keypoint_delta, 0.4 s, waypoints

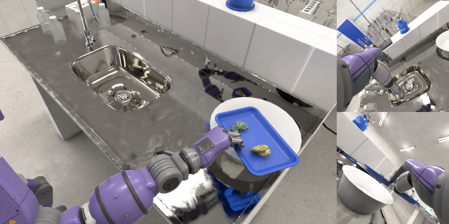R 179 552 398, 73 60 33, 49 -80 36, 0, tips 16 42 123, 21 55 126, 3 52 125, -13 52 121. L -226 207 726, 0 100 0, -72 0 -70, 96, tips 15 12 123, 21 -106 124, 4 -106 125, -13 -107 122. Camera 1556, 0 73 68, 100 -1 0

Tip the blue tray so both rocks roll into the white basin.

R499500500502499500502499500t501526487i498477489m501493495r501496498 L500500500
